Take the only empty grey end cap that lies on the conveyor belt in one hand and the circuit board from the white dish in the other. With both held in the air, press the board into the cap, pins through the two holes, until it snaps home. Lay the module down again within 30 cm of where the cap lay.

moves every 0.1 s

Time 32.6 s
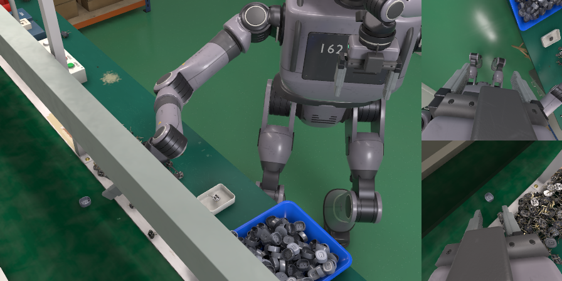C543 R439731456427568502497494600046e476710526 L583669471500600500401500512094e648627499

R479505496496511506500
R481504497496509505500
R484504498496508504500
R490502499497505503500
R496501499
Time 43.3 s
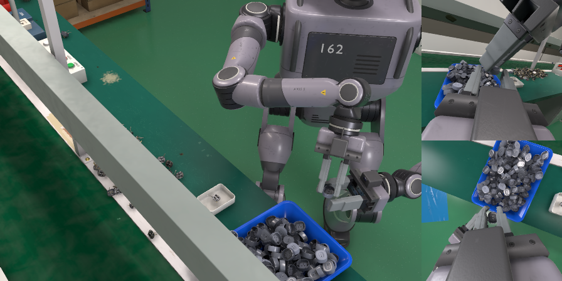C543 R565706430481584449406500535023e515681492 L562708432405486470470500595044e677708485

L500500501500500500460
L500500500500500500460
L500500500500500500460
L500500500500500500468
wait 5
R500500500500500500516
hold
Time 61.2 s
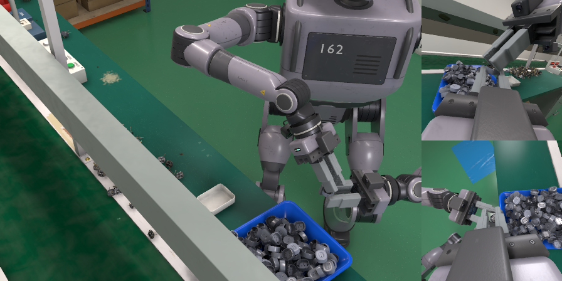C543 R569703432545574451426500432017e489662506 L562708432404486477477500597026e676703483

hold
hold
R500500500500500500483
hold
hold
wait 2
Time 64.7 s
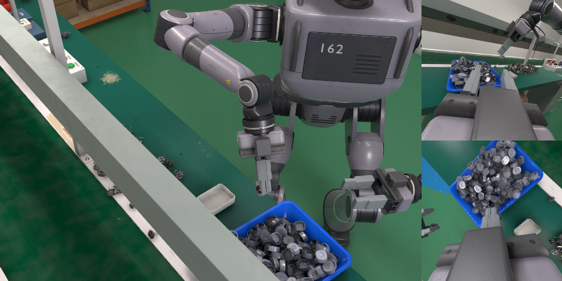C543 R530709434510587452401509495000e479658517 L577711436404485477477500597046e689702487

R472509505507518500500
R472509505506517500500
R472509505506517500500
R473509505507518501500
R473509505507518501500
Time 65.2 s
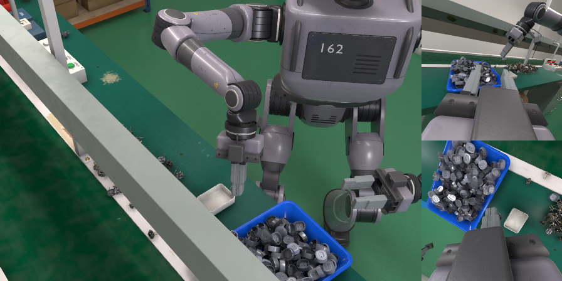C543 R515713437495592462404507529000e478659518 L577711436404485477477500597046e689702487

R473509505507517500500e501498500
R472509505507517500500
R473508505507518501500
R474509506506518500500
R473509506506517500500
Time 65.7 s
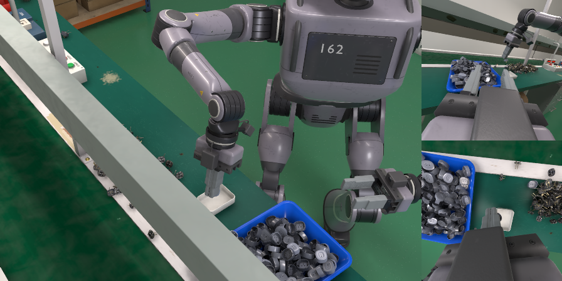C543 R500718440485596477419502559000e478659518 L577711436404485477477500597046e689702487

R472509506507517500500
R474509506507518501500
R474509506506518501500
R474509506506517500500e503502496
R474510506507517500500
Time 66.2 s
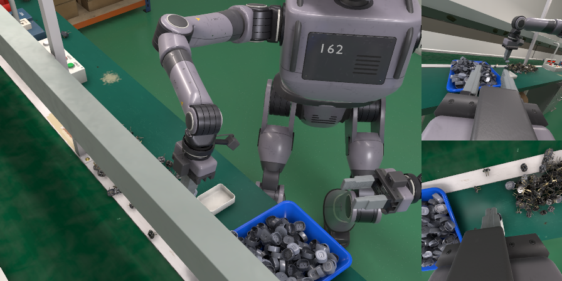C543 R486723443480598495442493581000e478661516 L577711436404486477477500597046e689702487

R478513505506515500500
R483520504504512500500
R489524502502508501500
R495526501501503500500
R499524500
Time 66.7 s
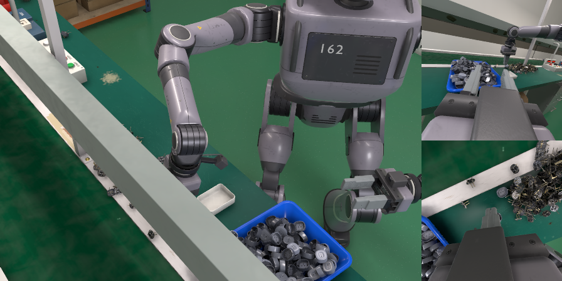C543 R479734445480598504455488589000e480666514 L577711436404485477477500597046e689702487

R499519500
R501511500
hold
hold
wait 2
R500501500
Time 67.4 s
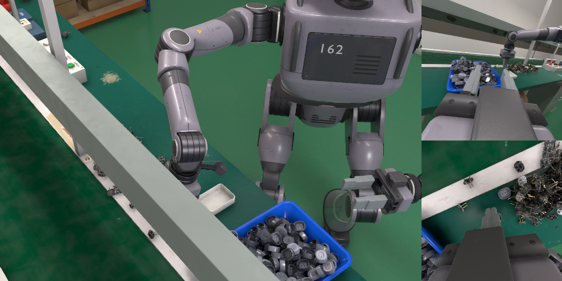C543 R479738445480598503455488589000e479669513 L577711436404485477477500597046e689702487

R500503500
R499504500
R499503500
R500502500
R500500500
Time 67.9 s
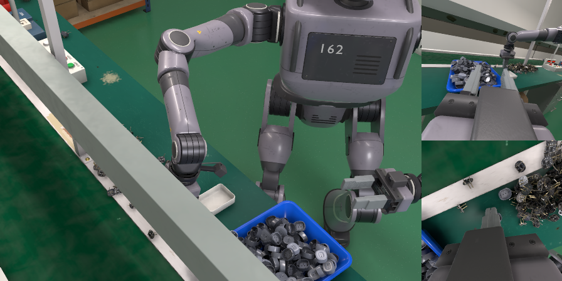C543 R479740445480598503455488589000e479670513 L577711436404485477477500597046e689702487

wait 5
R500500500500500500522
hold
hold
hold
hold
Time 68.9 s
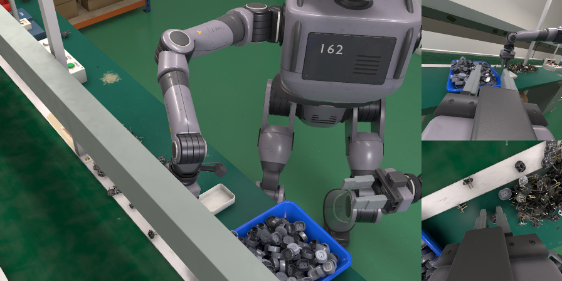C543 R479740445480598503455488589022e479670513 L577711436404485477477500597046e689702487

R500496500
R501492500
R502483501
R503475503
R510469509
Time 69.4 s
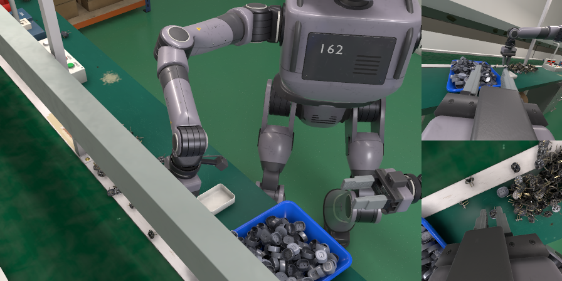C543 R480733446480598503455488589022e479667514 L577711436404485477477500597046e689702487

R519468515
R525468520
R527470523e495482513
R525474521
R520479517
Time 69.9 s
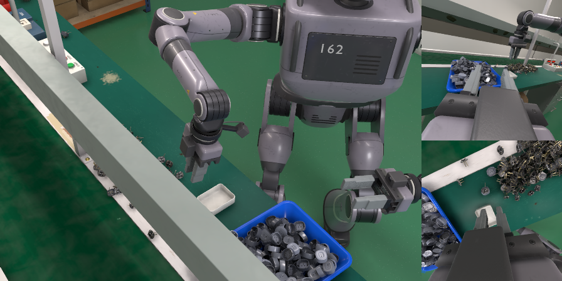C543 R492717455480598503455488589022e476658521 L577711436404485477477500597046e689702487

R514486512501500500500
R509491508
R505495504
R502498501500500500500
hold
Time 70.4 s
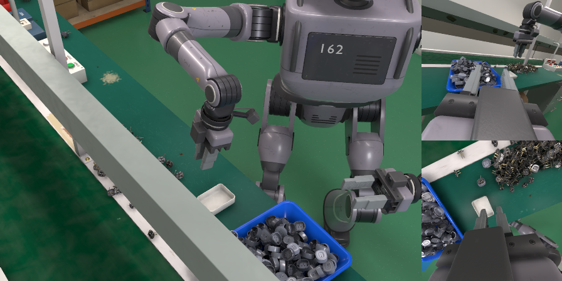C543 R497712459480598503455488589022e476656522 L577711436404485477477500597046e689702487

hold
hold
hold
hold
hold
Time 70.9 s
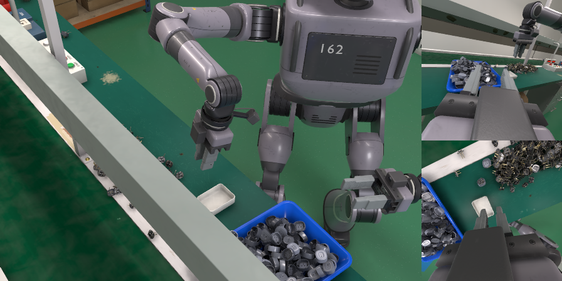C543 R497712459480598503455488589022e476656522 L577711436404485477477500597046e689702487

hold
hold
hold
hold
hold
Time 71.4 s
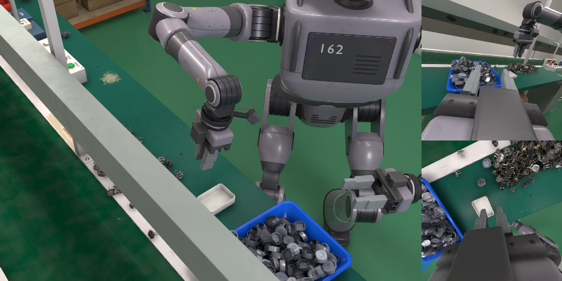C543 R497712459480598503455488589022e476656522 L577711436404485477477500597046e689702487

done
